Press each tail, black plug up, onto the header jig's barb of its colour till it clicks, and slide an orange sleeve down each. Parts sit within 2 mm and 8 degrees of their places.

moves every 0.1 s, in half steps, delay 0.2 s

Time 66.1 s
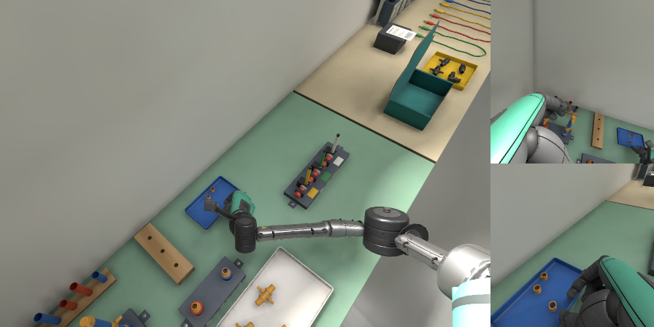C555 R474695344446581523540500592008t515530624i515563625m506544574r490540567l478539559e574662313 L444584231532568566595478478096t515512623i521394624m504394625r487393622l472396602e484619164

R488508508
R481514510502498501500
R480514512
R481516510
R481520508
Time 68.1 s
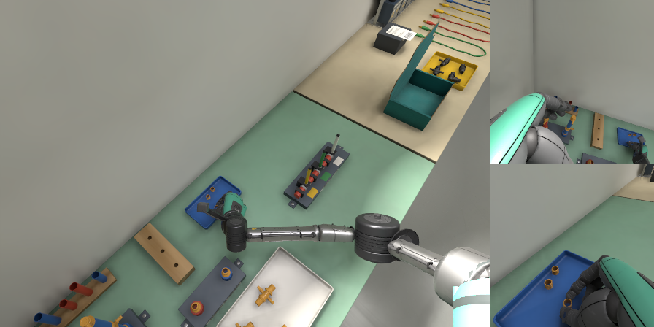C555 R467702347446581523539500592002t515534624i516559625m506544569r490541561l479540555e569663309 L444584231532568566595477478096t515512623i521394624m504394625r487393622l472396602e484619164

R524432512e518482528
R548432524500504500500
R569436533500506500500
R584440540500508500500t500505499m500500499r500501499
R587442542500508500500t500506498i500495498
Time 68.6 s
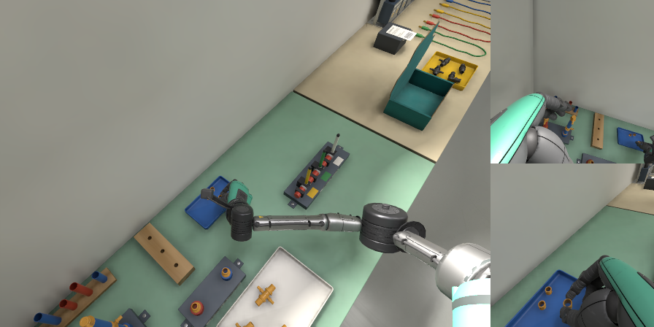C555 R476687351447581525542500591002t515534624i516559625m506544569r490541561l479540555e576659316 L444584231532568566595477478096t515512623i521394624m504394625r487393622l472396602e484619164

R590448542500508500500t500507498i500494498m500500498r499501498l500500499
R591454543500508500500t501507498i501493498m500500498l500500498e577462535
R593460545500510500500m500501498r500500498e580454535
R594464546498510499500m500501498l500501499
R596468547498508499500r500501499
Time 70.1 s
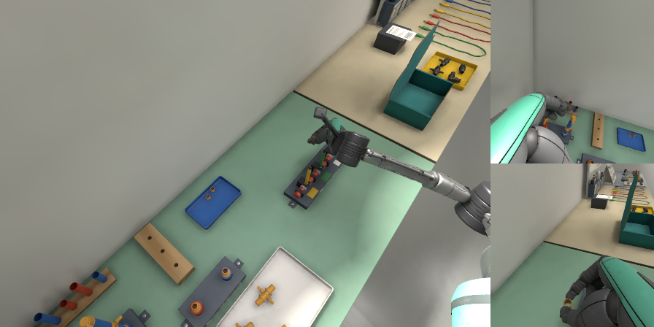C555 R547662386453581535561501579002t515534624i516559625m507545565r490543558l478541553e629648317 L444584231532568566595477477096t515512623i521394624m504394625r487393622l472396602e484619164

R588518541498510499500
R558526530
R530532514
R509524505
hold
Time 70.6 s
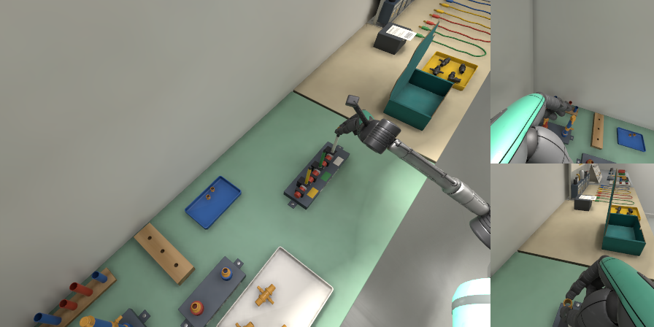C555 R565666394456582537565501576002t515534624i516559625m507545565r490543558l478541553e635653309 L444584231532568566595478478096t515512623i521394624m504394625r487393622l472396602e484619164

hold
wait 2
R500502500
R500506503
R500508503
R502508501
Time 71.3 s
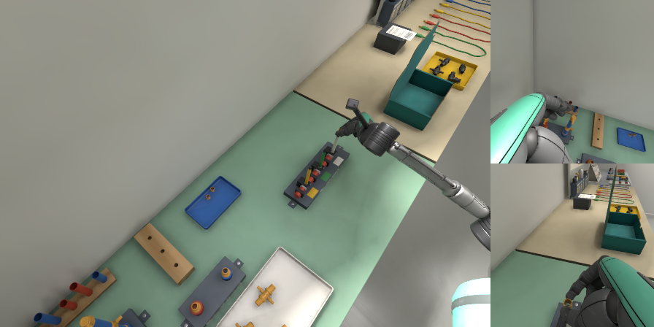C555 R565668394456582537566501575002t515534624i516559625m507545565r490543558l478541553e635654309 L444584231532568566595477478096t515512623i521394624m504394625r487393622l472396602e484619164

R500510500
R500514500
R500520500
R500528500
R500540500e505504491
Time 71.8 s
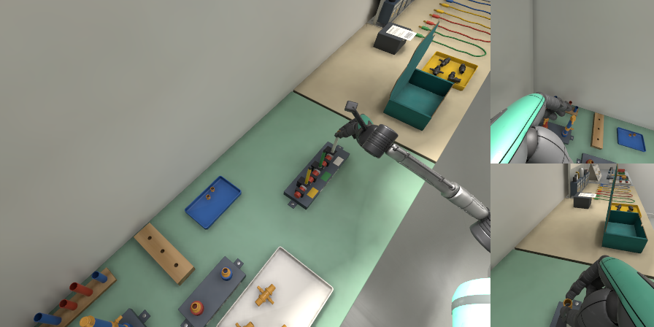C555 R565671395456582537566501576002t515534624i516559625m507545565r490543558l478541553e635654308 L444584231532568566595477478096t515512623i521394624m504394625r487393622l472396602e484619164

R500550500e506506489
R502556501e504508488
R502558501e502512488
R500554500e500510490
R500548500e499510492
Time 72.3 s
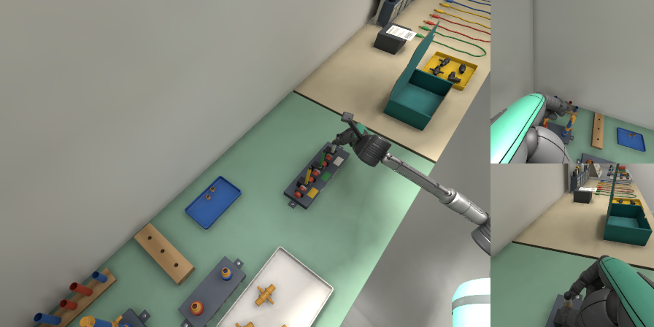C555 R565682395456582537566501576002t515534624i516558625m507545565r490543558l478541553e636656305 L444584231532568566595477478096t515512623i521394624m504394625r487393622l472396602e484619164

R500534500e499506494
R500520500t500506499i500495499
R500512500t500502500i500498500
Rt500499500i500501500
Rt500499500
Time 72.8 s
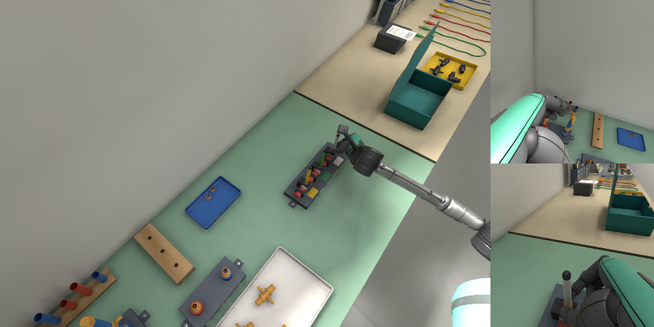C555 R565691395456582537566501576002t515534625i516559626m507545565r490543558l478541553e636658304 L444584231532568566595477478096t515512623i521394624m504394625r487393622l472396602e484619164

Rt500498499i500502499
Rt501498500i500503500
Rt501496500i500504500
Rt500497500m500499503r500500502l500499502
R500500500i499502500m500498504r500500503l500499504
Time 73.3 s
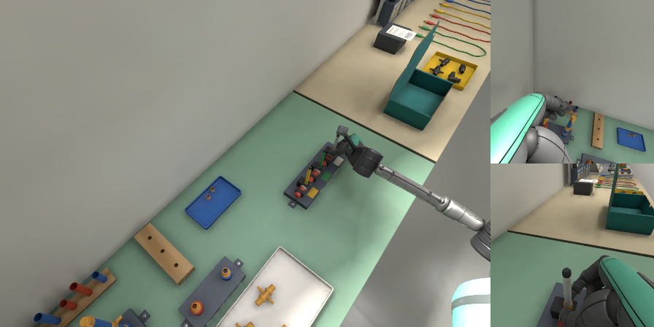C555 R565692395456582537566501576007t515531624i516562625m507545565r490543558l478541553e636658304 L444584231532568566595477478096t515512623i521394624m504394625r487393622l472396602e484619164

R500488500i499502500m500500503r500498505l500500503
R500468500m500500502r500498504l500500502
R500440500m500500502r500500502l500500502
R500414497r500500502e502480517
R495394496t500502500i500498500m499500505r500499503l501498503e498474524
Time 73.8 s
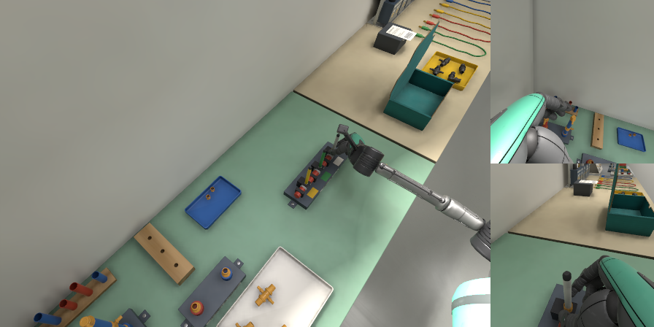C555 R565688395456582537566501576010t515529624i515566625m507544569r490541563l478541557e636657305 L444584231532568566595477478096t515512623i521394624m504394625r487393622l472396602e484619164

R489388494t500506499i501494499m500500503r500499501l501499501e493474531
R469410485500502500500t500501500i500499500m500500503r500500501l501499501e481476536
R434450470t500504499i500496499m500501500r500500499l501500499e468474546
R405484458500504497500t500498501i500501501m500500501r500500501l500500501e454468553
R393506454500504497500e446462557
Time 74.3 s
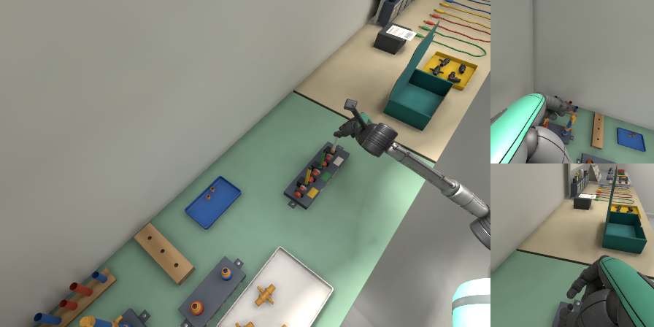C555 R561665393456581538566501575006t515532624i515563625m507543573r490540566l479539559e633651313 L444584231532568566595477478096t515512623i521394624m504394625r487393622l472396602e484619164

R393510454498504499500e440454557
R394518452t500499500
R402516456498504499500
R412516459498504499500e422482532
R417516463498504499500e414530507
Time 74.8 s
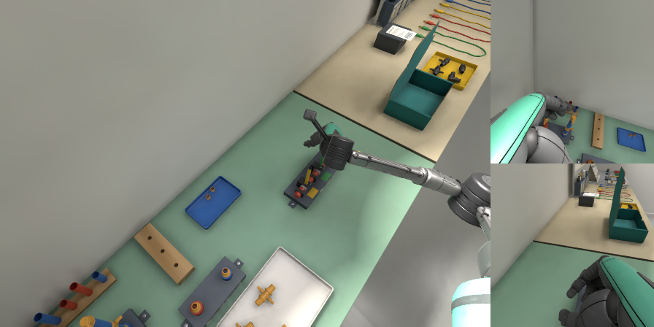C555 R535667381458582539568500573008t515530625i516563626m507543574r490540566l478539560e617639327 L444584231532568566595477478096t515512623i521394624m504394625r487393622l472396602e484619164

R406522457497502500500
R397520455497502500500
R394520452497504500500
R394520452
R396524451498502499500
